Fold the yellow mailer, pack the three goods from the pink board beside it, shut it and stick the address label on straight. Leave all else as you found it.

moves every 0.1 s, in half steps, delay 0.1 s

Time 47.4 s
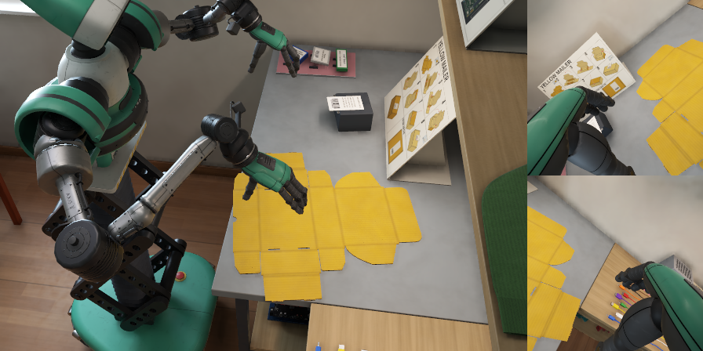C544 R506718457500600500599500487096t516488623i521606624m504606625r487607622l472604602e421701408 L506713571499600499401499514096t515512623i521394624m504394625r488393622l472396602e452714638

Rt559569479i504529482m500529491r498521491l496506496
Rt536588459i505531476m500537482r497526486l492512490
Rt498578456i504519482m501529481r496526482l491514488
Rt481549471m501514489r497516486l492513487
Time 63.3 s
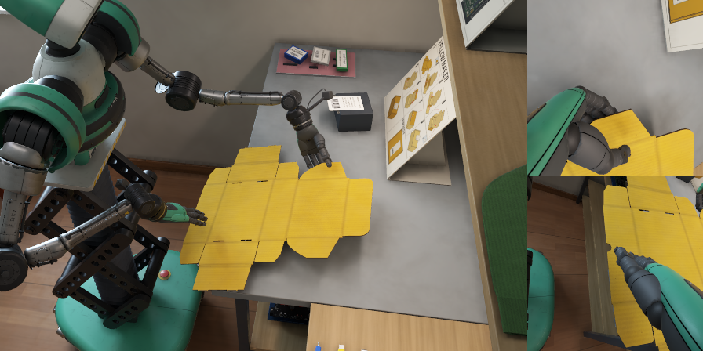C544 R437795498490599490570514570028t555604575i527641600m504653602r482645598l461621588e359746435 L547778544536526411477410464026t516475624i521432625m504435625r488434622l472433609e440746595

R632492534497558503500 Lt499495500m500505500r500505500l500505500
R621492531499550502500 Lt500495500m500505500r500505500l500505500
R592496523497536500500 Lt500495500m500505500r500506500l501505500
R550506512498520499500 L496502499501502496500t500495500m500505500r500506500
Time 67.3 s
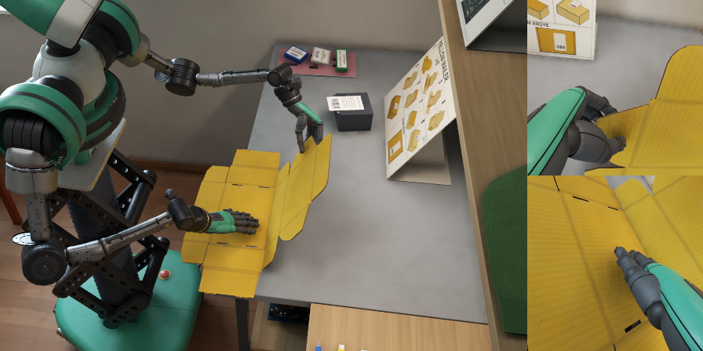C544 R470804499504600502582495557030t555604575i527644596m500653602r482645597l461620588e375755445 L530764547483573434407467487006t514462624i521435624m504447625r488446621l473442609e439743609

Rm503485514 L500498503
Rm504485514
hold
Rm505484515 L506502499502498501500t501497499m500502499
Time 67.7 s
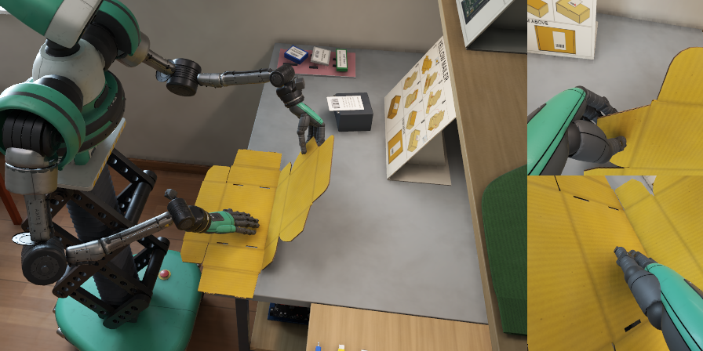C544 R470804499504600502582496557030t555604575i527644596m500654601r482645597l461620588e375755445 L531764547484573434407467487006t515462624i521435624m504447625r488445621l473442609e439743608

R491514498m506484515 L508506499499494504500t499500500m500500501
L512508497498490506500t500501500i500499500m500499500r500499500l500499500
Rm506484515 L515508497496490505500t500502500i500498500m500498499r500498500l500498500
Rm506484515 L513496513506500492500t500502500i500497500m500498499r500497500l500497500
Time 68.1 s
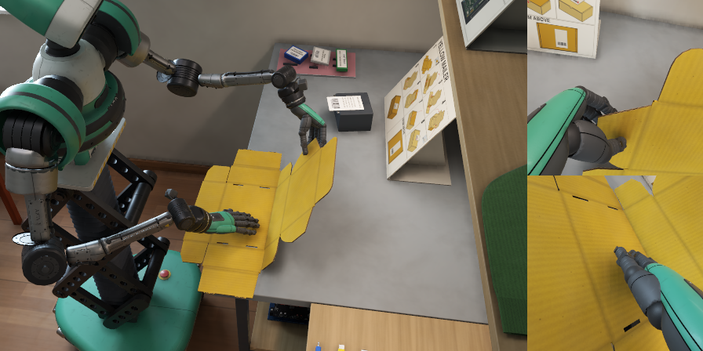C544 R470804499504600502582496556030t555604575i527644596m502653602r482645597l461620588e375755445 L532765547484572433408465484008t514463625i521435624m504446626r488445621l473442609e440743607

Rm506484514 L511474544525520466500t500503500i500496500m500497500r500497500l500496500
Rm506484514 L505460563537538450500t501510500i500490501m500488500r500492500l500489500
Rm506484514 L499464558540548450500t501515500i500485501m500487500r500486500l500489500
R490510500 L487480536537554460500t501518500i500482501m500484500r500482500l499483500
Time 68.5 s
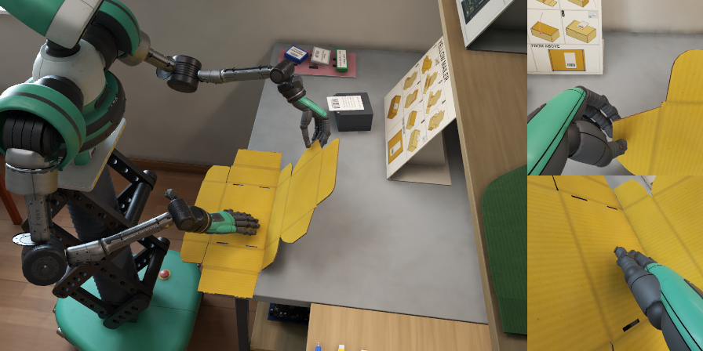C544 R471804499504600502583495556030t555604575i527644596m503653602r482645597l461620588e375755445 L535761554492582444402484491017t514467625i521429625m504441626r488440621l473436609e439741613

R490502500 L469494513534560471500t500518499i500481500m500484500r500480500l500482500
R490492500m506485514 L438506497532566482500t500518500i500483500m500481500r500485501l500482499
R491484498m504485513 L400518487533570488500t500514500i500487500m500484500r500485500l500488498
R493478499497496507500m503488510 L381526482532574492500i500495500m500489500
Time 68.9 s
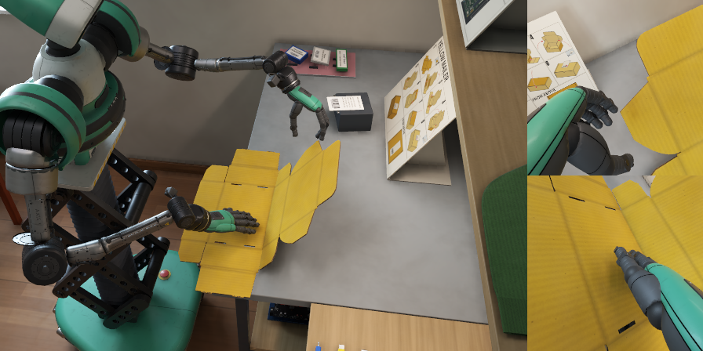C544 R470802499503600502582497556028t555604575i527644596m507649606r482645597l461621588e375755445 L529760559495595468405505530062t515490624i521405626m504419626r488417622l472413609e436738622

R496472499497494507500m501492506 L384532476526576493500l500497499
R497464500497494507500m501500501 L401532467519582495500
R497458500496492505500m497509494 L415536455514590496500
R496454505497488503500m496513489 L427536447510596498500
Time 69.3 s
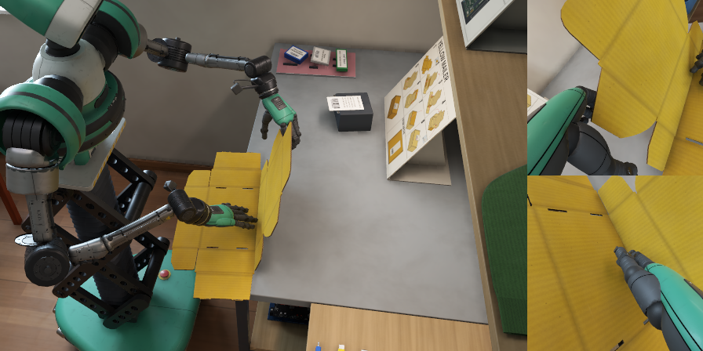C544 R469796499499600500581501559023t555604575i527644596m509639615r482645598l461621588e378755443 L506766556491599490434501575079t515498625i521400626m504409626r488408622l472406608e430736629

R495450506499482502500m496510490 L433540443507598498500
R494448508502478501500m498507491 L443544446505590497500i500501500
R492444507501476498500m498504495 L455552454503572497500i500502500
R492442507501474498500m499500500e523490488 L471570469501546498500i500503500
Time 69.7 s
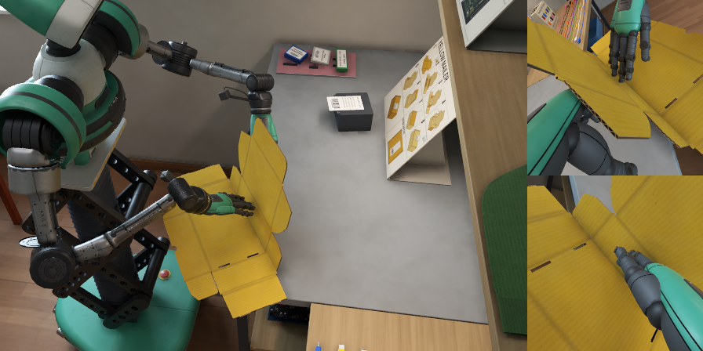C544 R468787500498600499574502567029t555604575i527644596m505651605r482644598l461621588e382753440 L492774546492600502493497600079t515498625i521400626m504409626r488408622l473406607e435737624

R491438511503470497500r500501498 L486596486500522500500i500503500
R491434511505466494500m500504496 L496600499
R488432511506464492500 L499578502
R491444508508472493500m500503496 L500548500501500498500i500501500
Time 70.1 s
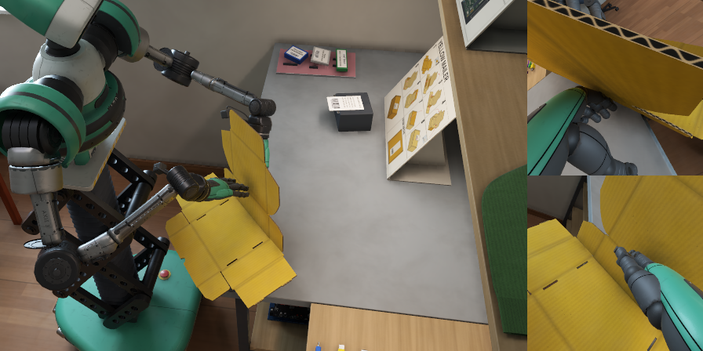C544 R466774502502600500558499581029t555604575i527644596m504651605r483645597l461621588e387750437 L488791542493600504515497599077t515498625i521404626m504409626r488408622l473406607e435741618

R495470503505486497500m500500499r500500501 L500530500i500502500
Rr500500501 L499522504i500502500
L501522506m499497502
L501520506i500501499
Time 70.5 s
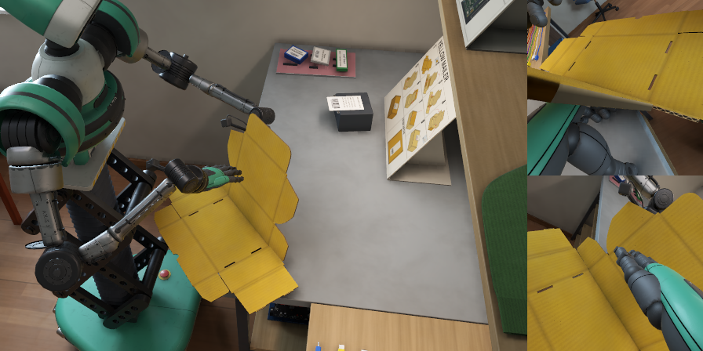C544 R465767503505600504547494588030t555604575i527644596m504653602r483645597l461621588e389749435 L488796541494600502515499599075t515498625i521406626m505411624r488408622l473406607e434743617

Lm499496503
Li500501500m498495503
hold
Lm498494503
R506500499
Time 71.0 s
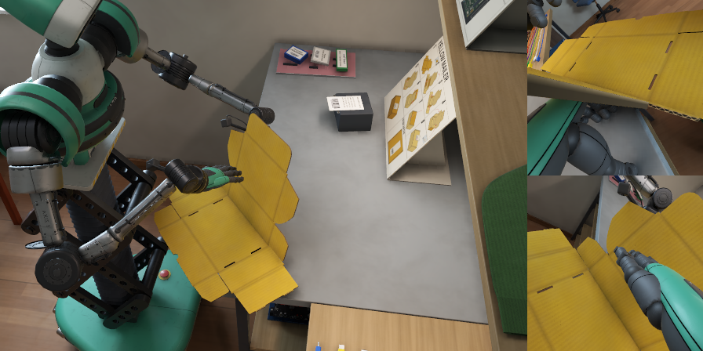C544 R465767503505600504548494588030t555604575i527644596m504653602r483645598l461621588e389749435 L488796541494600501515500599074t515498625i521407625m505411624r488408622l473406607e434743617

R507500501 Lm498493504
Li500499500
Lm498492504
Lm497491503
hold
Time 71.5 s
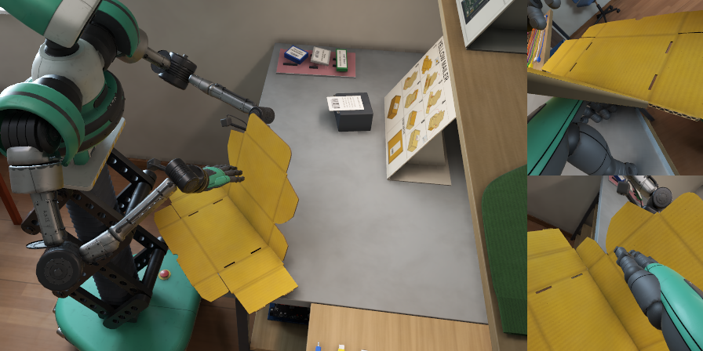C544 R465767504505600504548494588030t555604575i527644596m504653602r483645598l461621588e389749435 L488796541495600501515500599074t515498625i521406625m505411625r488408622l473406607e434743617

Rl499503497 Lm497490502
Rt514491503i499498502m500499501
Rt530463517i497495505m500494505r501498502l500502498 Lm497489502
Rt523430533i495492507m500488506r502495504l503501499
Rt488404538i495491507m500482505r504489506l507501499 Lm497489502
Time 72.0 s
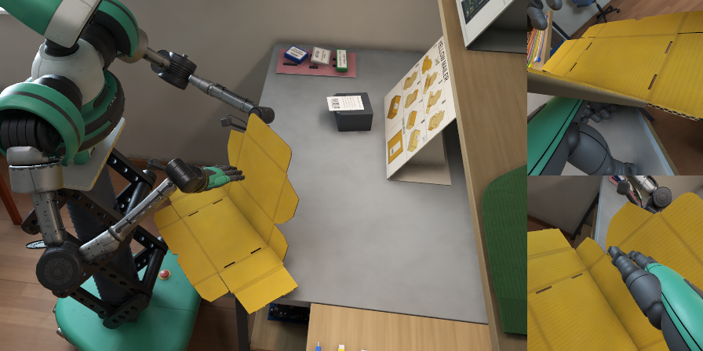C544 R465767504505600504548494588038t570593579i526642599m504651603r483645598l460623585e389749435 L488796542495600501516500599075t515498625i521406625m504410625r488408622l473406607e434743617

Rt443400520i497493505m500484502r504489504l508501499
Rt439429501i499494503m500491499l506502498 Lm497488502
Rm500497499r501497500
Rt482484491 Lm497487502
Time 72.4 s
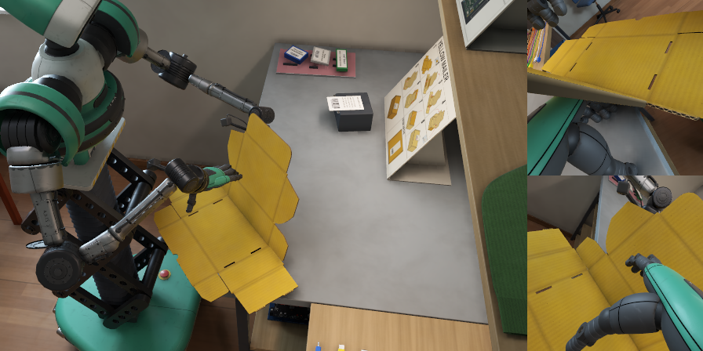C544 R465767504505600504548494588096t535479616i521632606m504631609r487632604l468624585e389749435 L488796542495600501516500599075t515498625i521406625m504410625r488408622l473406607e434743617

Rt493493494
R512502489499494502500t496500499i500497503m500497503r500497503l501499502
R548508446494466508500t498508506i500492507m500491507r500492507l502494507 Lm496487502
R587516398490436512500t499512509i500488510m500488510r500488510l502491510e600462491 Lm496486502
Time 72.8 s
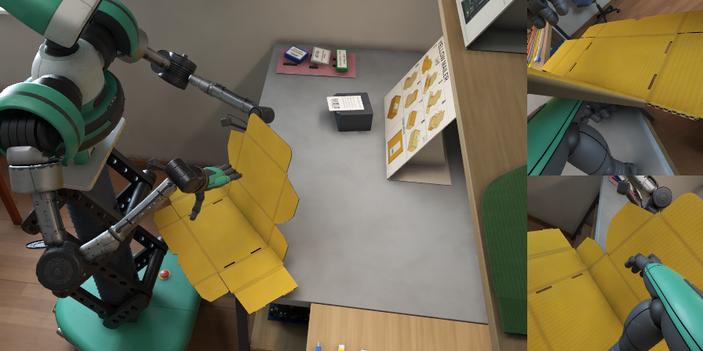C544 R466767503504600504546494588096t516465608i521629608m504630609r487630605l469625584e390749435 L488796542495600501516500599075t515498625i521406625m504410625r488408622l473406607e434743617

R605526382493428515500t499510507i500487509m500488509r500488509l502491509
R593540400496436512500t500507504i500487508m500488508r500488508l501490509 Lm497486501
R568556431497454507500t500504502i500487507m500487507r500488507l501489509
R542570457496470505500t500503502i500490506m500488505r500488505l500489508 Lm498488501
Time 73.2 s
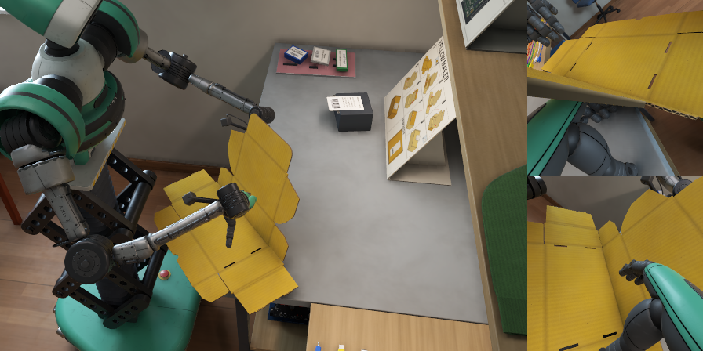C544 R482772483495600499504502600096t515477617i521614619m504615620r488616616l472614595e410741435 L488796542495600501516500599076t515498625i521406625m503407625r488408622l473406607e434743617

R520588478497486503500t500503502i500490504m500488503r500488503l500491506
R510598490t500505503i500490502m500490501r500490501l500491505 Lm498490502
R504584495t500508504i500492501m500488500r500489500l501492504 Lm498491502
R501556498498500499500t500509504i500495500m500495500r500495500l500497502 Lm498492502
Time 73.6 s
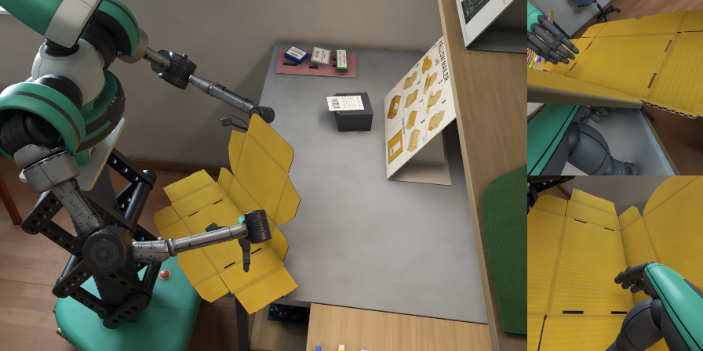C544 R487788477493600497490503599096t515482620i521600625m504600625r488601621l472601604e416740439 L488796542495600501515500599077t515498625i521406625m503405625r488408622l473406607e434743617

R503534500t500511503i500495500m500495500r500495500l500497501 Lm499492502
R503526500t500510502i500496500l500497501
R503520497t500508501 Lm499493502
R501522496t500506500m499499501
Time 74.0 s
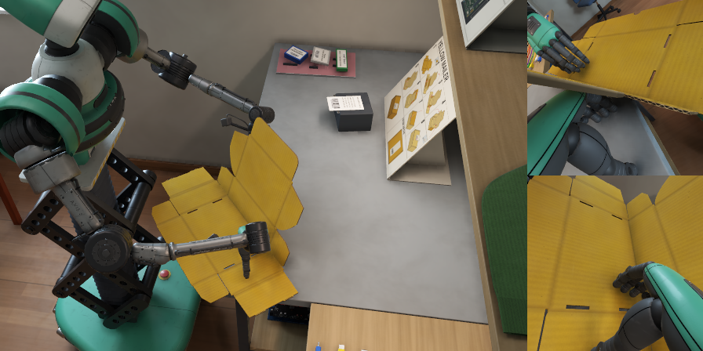C544 R487796478494600497490502599084t515494624i521593625m505593624r488593621l473592608e416741441 L488796542495600501515500599077t515498625i521406625m503406625r488408622l473406607e434743617

Rt500505500 Li500501500m499494502
Rt500502500i500498500m499498502 Lm500495502
Rt500507501i500495500m499497502
Rt500501500i500499500m498499502 Lm500495502
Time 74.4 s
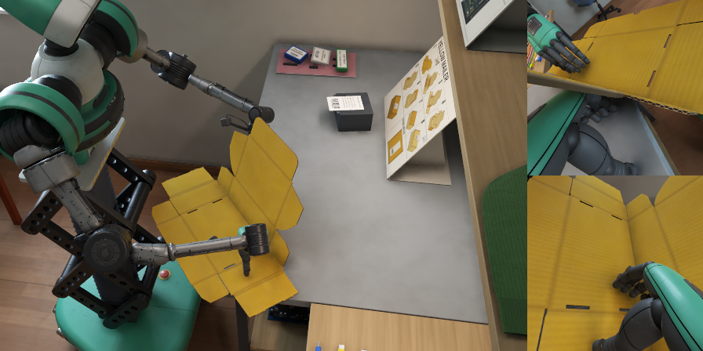C544 R487796478494600499489501599077t515501624i521592625m505593623r488593621l473590609e416741441 L488796542495600501515500599077t515498625i521407625m503406625r488408622l473406607e434743617

Ri500501500 Lm500496502
R502518494m498499503
R502518494495502503500 L499518507i500499500m500497502
R504518495499502507500m498499503 L503510515
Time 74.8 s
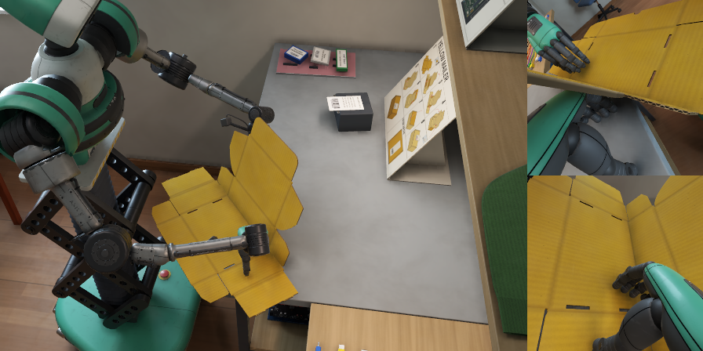C544 R487796478494600499489501599075t515502624i521591625m505593624r488593621l473590609e416741441 L488796542495600500515500599076t515498625i521407625m503406625r488408622l473406607e434743617

R504518495502500507500 L505502532m501498501
Rm497498503 L508494550m501501501
L504484572m501505501
Rt498500500 L497474590i500501500m500505500
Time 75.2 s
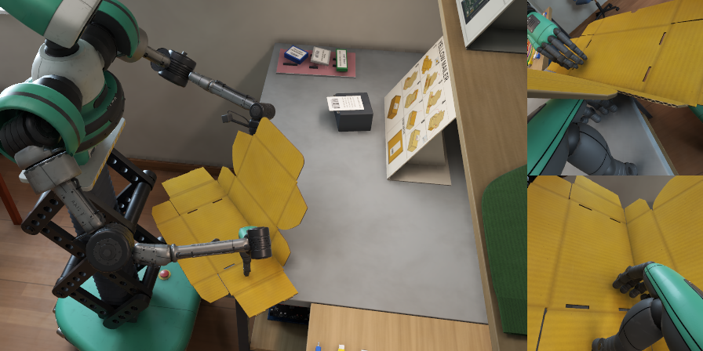C544 R488796478492600501489498599076t517502624i521592625m505593625r488593621l473590609e417741442 L489795547494600503515498599079t515498625i521406625m504401627r488408622l473406607e433742620

L482468599i500502500m500505499
L468460600m500504498
Rt497501500 L458452597
R498520496495502503500 L450444598
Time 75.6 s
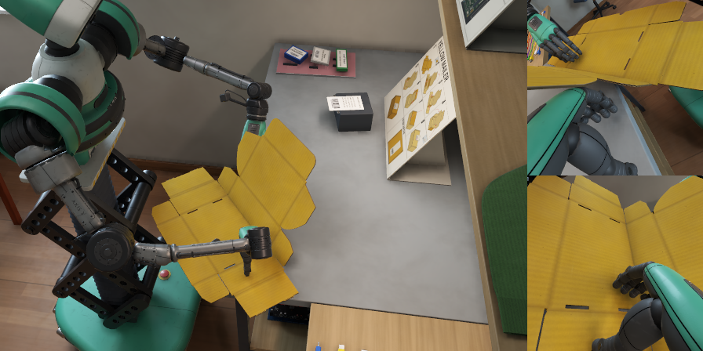C544 R488796478492600502489497599076t516501624i521592625m504592626r488593621l473590609e417741442 L485789566494600504515497599075t515498625i521408625m504408626r488408622l473406607e426735633

Rm499498501 L456450580
L475470544
hold
hold
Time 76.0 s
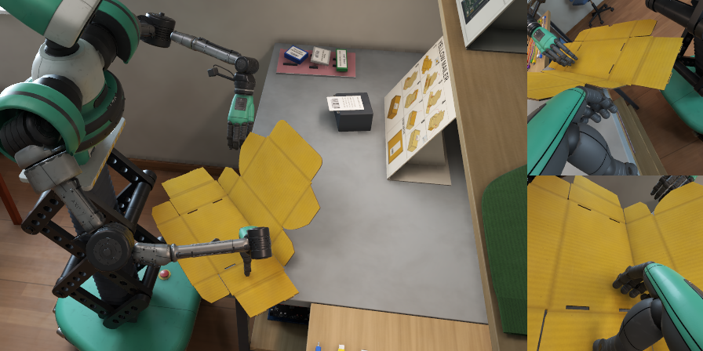C544 R488796478492600502489497599076t515501624i521592625m503592626r488593621l473590609e417741442 L477780582494600504515497599075t515498625i521408625m504409625r488408622l473406607e417724647

hold
Rm500498501
Rt498502500
Rm500497501 L503502500
L506502499
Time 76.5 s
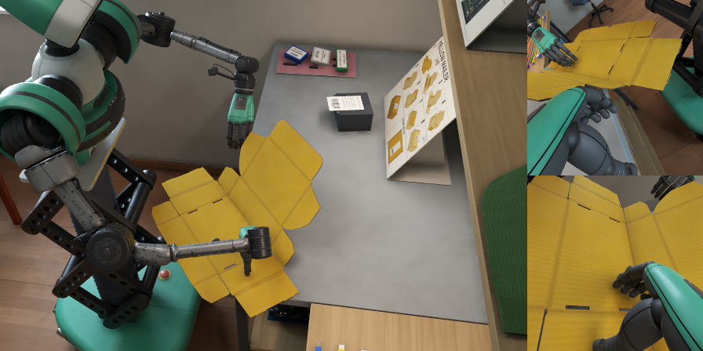C544 R488796478492600501490498599076t515501624i521592625m504593625r488593621l473590609e417741442 L477780582493600504515497599075t515498625i521408625m504409625r488408622l473406607e417724647

hold
hold
hold
R499516494497500503500 L497492507
R498514496499502504500t498502501 L491482518
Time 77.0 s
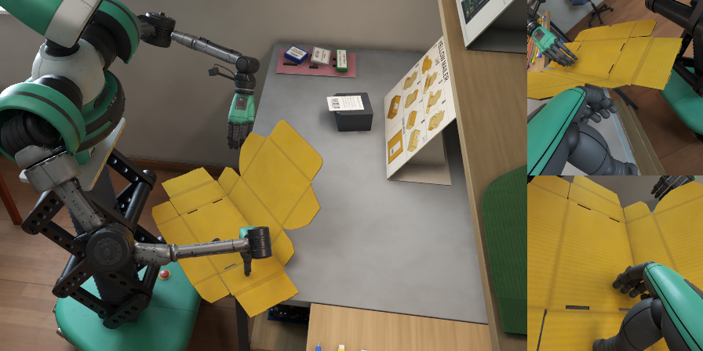C544 R488796478492600501490498599076t515501624i521592625m504593625r488593621l473590609e417741442 L477780582493600504515497599075t515498625i521408625m504409625r488408622l473406607e417724647

R496514502499508504500m500496501 L488476524
R492514507499516504500 L487476523
R490514510499522502500t500502500i500499500m500499500 L487474523
R490514512499522502500t503507500i500497500 L488476521
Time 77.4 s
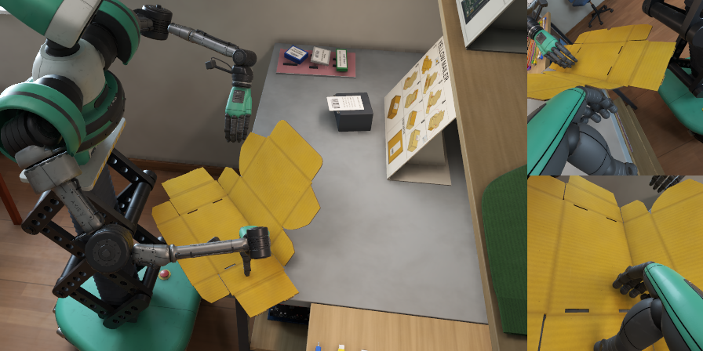C544 R487796478491600502495497600077t512500624i521592625m504591625r488593621l473590609e416742441 L475776587494600504515497599075t515498625i521408625m504409625r488408622l473406607e414718650

R490514512500522503500t505513501i500494500m499500500 L492486514
R490514515500522503500t505516501i500494501m500499501 L496496505
R489514517500524503500t505512501i500498501m500501501
R491514518500524503500t505508501i500501500m500503501
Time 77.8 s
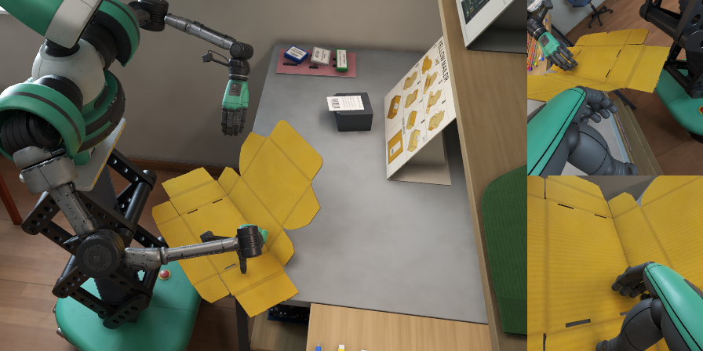C544 R486796481492600503509498600070t510502624i521587626m504587625r488593621l473591609e410744440 L473772590493600504514497599075t515498625i521408625m504408625r488408622l473406607e412713653

R491514518502524504500t504504501i500503500
R489514520503522503500t504502501m499507501
R491514518503522503500t504502501i500503500
R491514518502522501500t504502500
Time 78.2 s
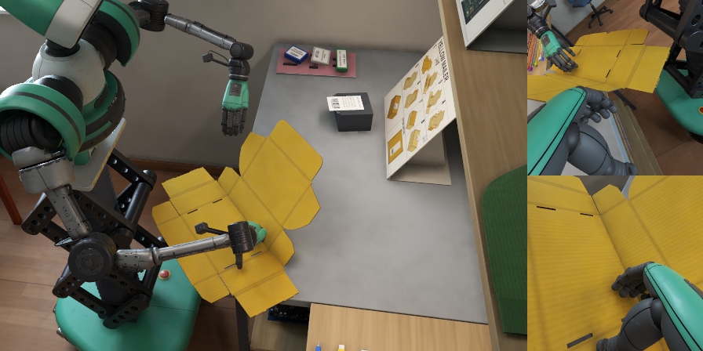C544 R485796484492600504525498597069t511502624i521589626m504585625r488593621l473591609e406746440 L473772589493600504514497599075t515498625i521408625m504408625r488408622l473406607e412713653

R491514518500522503500t505503500
R491514518502522504500t505505501
R493514518503524503500t504504501
R493514518502524501500t504503500
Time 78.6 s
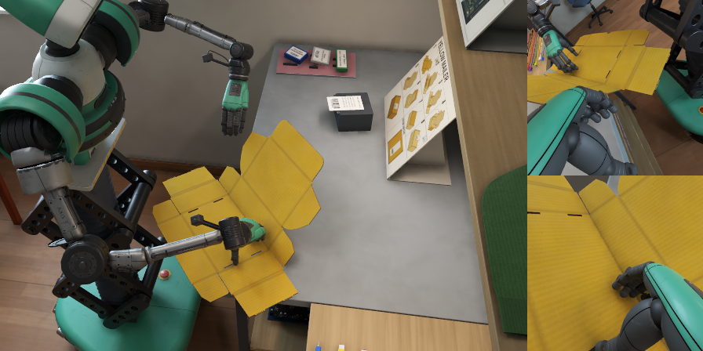C544 R484796487493600505539498592072t511501624i521590626m504585624r488593621l473591609e401748440 L473772589493600504514497599075t515498625i521408625m504408625r488408622l473406607e412713653

R493514518500522503500t505504501
R493514518502520504500t505506501i500497500m500503501r500490500l500494501
R494514513502514504500l500494501
Rl499496500
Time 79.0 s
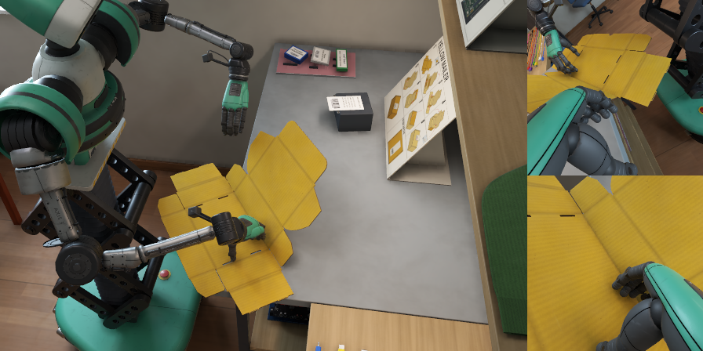C544 R484796489494600506552498585073t509500624i521590626m504586624r488590621l473589609e398750440 L473772590493600504514497599075t515498625i521408625m504408625r488408622l473406607e412713653

Rl499501499
Rl499503498
Rt506505501l499503498
Rl499503498
Rl499503498
Rl499504498 L500500503
Rl499504498
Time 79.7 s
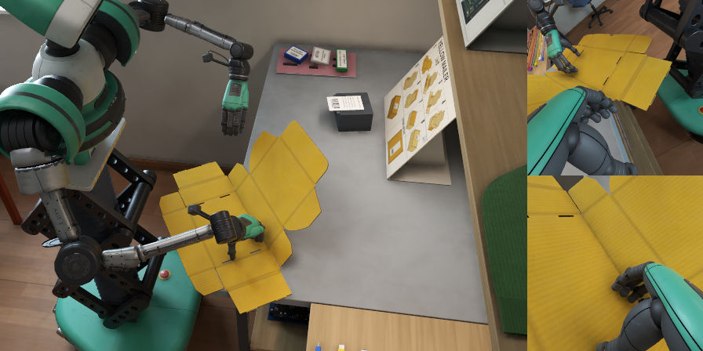C544 R484796490494600506554498584072t509500624i521587626m504586624r488583621l473581611e397750440 L473772589493600504514497599075t515498625i521408625m504408625r488408622l473406607e412713653

Rl499504498
Rl499504498
Rl499504498
Rl499503498
R497512497497500503500 L497498485501488498500
R500508487491496505500 L489494456503466493500
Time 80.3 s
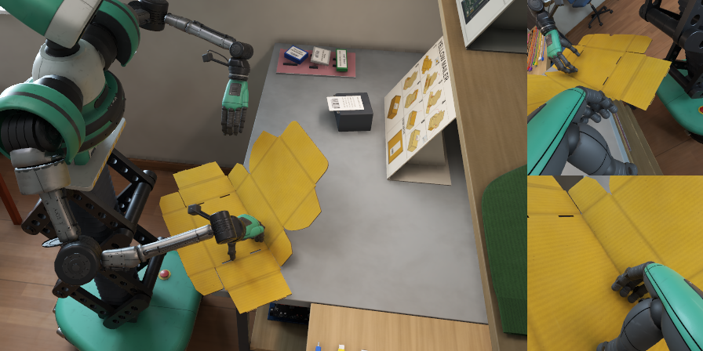C544 R484796490494600506554498584072t509500624i521587626m504586624r488583621l473581611e397750440 L473772590493600504514497599075t515498625i521408625m504409625r488408622l473406607e412713653

R503506477484492507500t505502501i500504500m500506502r500509500l499507498 L481494431505448491500
R505504471481490508500i500504499l499512497 L480494417505440491500
R506504467480490509500m498504502 L483498407503438493500
R506504467480490509500r500503500l499509497 L486504399504438495500
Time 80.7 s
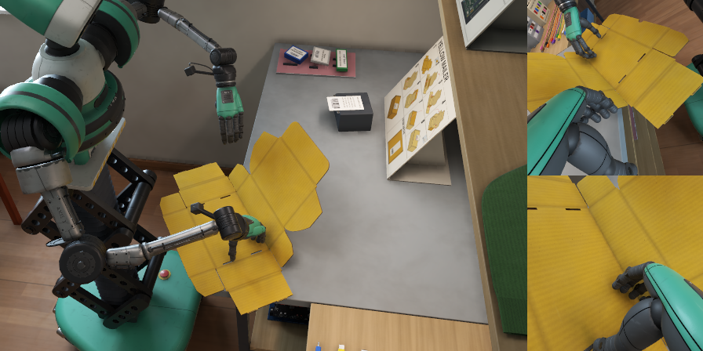C544 R485795487491600497549507587075t515502625i521591625m506593625r488591622l473587610e401748439 L469771577497600507478492597075t515498625i521408625m504408625r488408622l472406607e410707656

R507506472482494509500i500501500r500501500 L491512390504436495500
R504508483m497496501 L496522381507432495500
Rm497495501 L498528378507432495500
Rm497494501 L502534386505436497500
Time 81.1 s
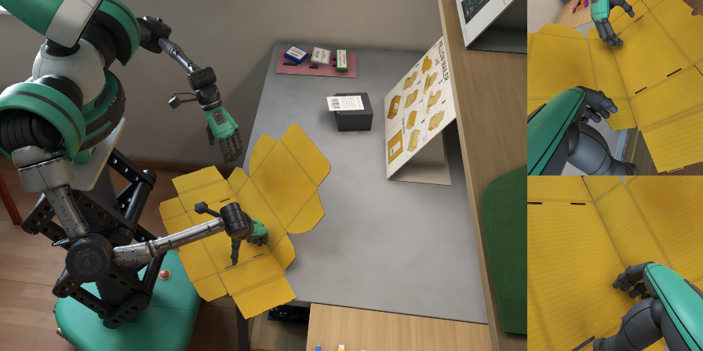C544 R486794483489599489544515588077t515502625i521592625m505596625r488592622l472592608e405746439 L466775555496599509438490578075t515498625i521408625m504408625r488408622l472406607e412728646

Rm498494501 L504540406505446497500
Rm498494501 L507542431504456498500
L506544454503464497500
Rm499494502 L508548465500470497500
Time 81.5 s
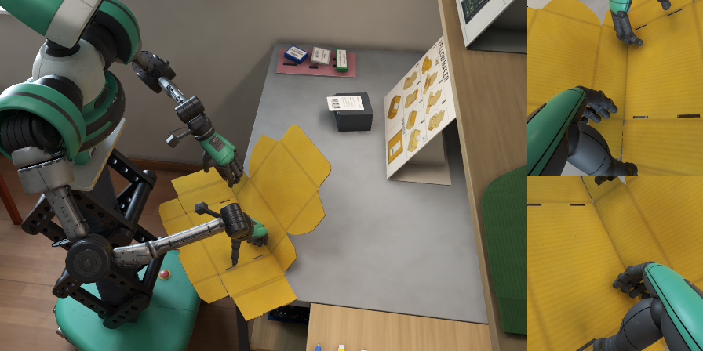C544 R486794483489599489544515588076t515502625i521592625m503594625r488592622l472592608e405746439 L467782537494599510414489550075t515498625i521408625m504408625r488408622l473406607e415749623

Rm499494502 L504552473498476499500
L505554478498480499500
Rm500494501 L503544487498486499500
L502524494
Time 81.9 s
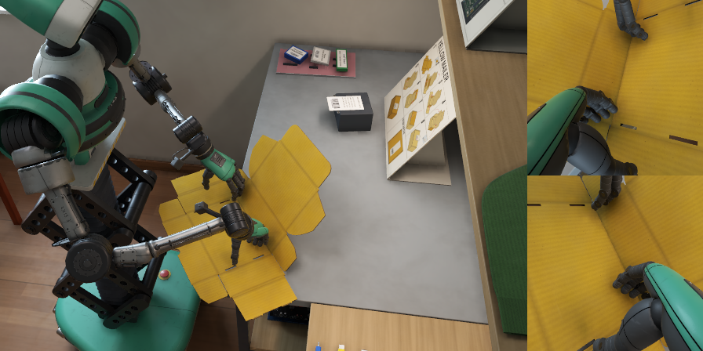C544 R486794483489599489544515588075t515502625i521592625m503593625r488592622l472592608e405746439 L468792532493599508407490535075t515498625i521408625m504408625r488408622l473406607e412755614

hold
L502504501
Rm500494501
Lr500498500
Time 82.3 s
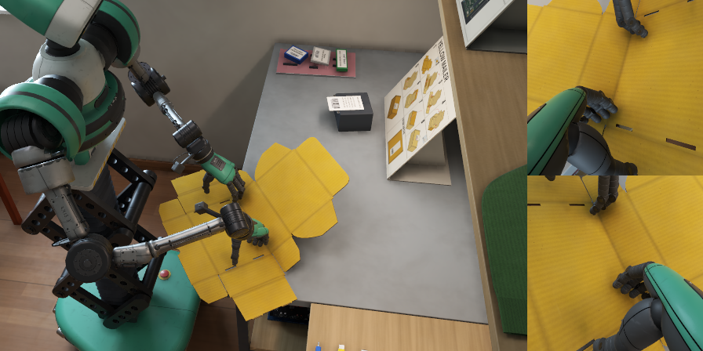C544 R486794483489599489545515588075t515502625i521592625m503592625r488592622l472592608e405746439 L468794532494599508406491534075t515498625i521408625m504408625r488409622l473406607e411755613

hold
L501502498
Rm500494501 L506502487499498502500r499498500
L511502470499494502500
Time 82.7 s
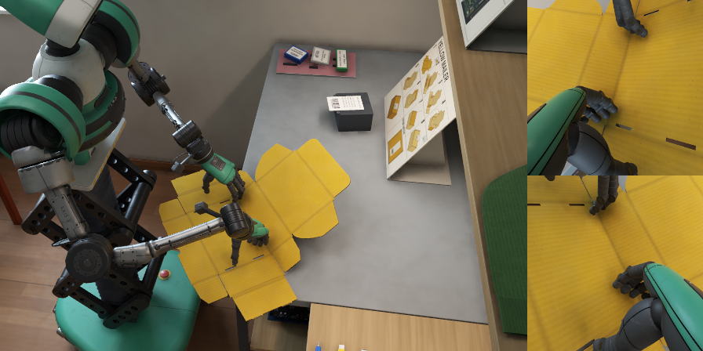C544 R486794483489599489545515588075t515502625i521592625m504592625r488592622l472592608e405746439 L468794532494599508406491534075t515498625i521408625m504408625r488408621l473406607e411755613

L517500470
L522500482
L528500500500502500500
Rm500494501 L540500511500506500500r500496500
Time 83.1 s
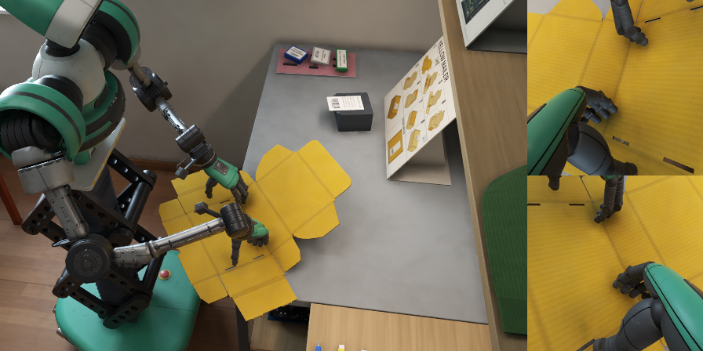C544 R486794483489599489545515588075t515502625i521592625m504592625r488592622l472592608e405746439 L471794527493599507406491532075t515498625i521408625m504408625r487410621l473406607e413757608

L544502515500508500500r500495500
Rm501495501 L543504514499506502500r500496500
L541502510497506500500m500496501r500499500
L541502507498506499500r500502500
